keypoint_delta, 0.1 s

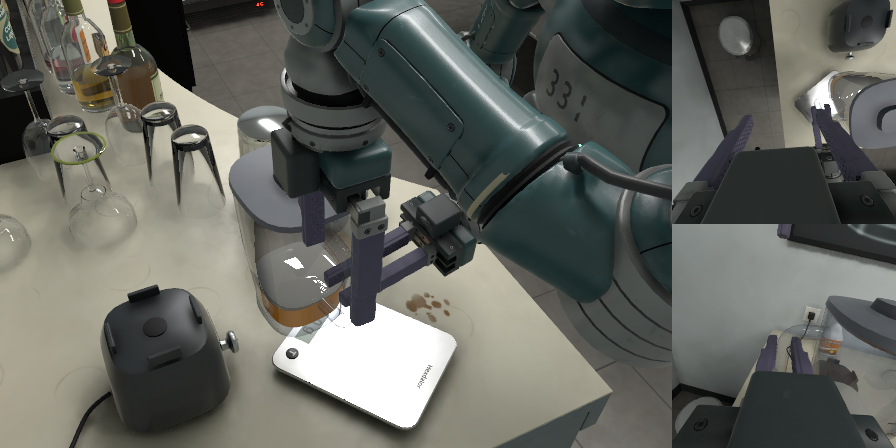R 9 511 444, -84 10 -53, -54 -11 83, 17. L 2 390 356, 0 100 0, -42 0 91, 80. Camera 797, 0 69 72, 100 0 0

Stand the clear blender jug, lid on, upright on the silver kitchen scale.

R538531510499499506516501476 L500500500500500500500500500
